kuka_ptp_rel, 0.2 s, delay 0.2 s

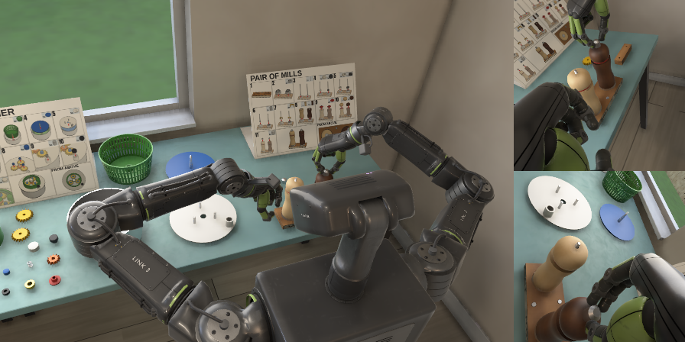R joints 81 60 -67 94 99 -71 -21, 512 -254 184, 0 -1 -100, 59 81 -1, 14, tips 13 32 124, 24 61 125, 7 62 124, -10 43 56, -22 42 51. L joints 103 38 -90 120 94 -50 48, 370 -26 218, -28 -28 -92, -72 70 0, 13, tips 18 -27 107, 17 -67 108, 6 -44 74, -10 -40 66, -22 -39 59. Torso joints 365. Base. Camera -336 341 1079, 68 -29 -67, -34 -94 6

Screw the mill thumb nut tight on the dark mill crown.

R: PTP_REL {A1 1.74, A2 -7.97, A3 0.37, A4 -12.72, A5 3.12, A6 -14.79, A7 -22.16}
R: GRIP(15.0)
R: SET_thumb({thumb_x 0.0, thumb_y -5.0, thumb_z 0.0})
R: SET_index({index_x 0.0, index_y 5.0, index_z 0.0})
R: SET_middle({middle_x 0.8, middle_y -1.3, middle_z 0.2})
L: PTP_REL {A1 0.03, A2 0.00, A3 0.00, A4 0.09, A5 -0.07, A6 0.00, A7 0.11}
L: GRIP(12.8)
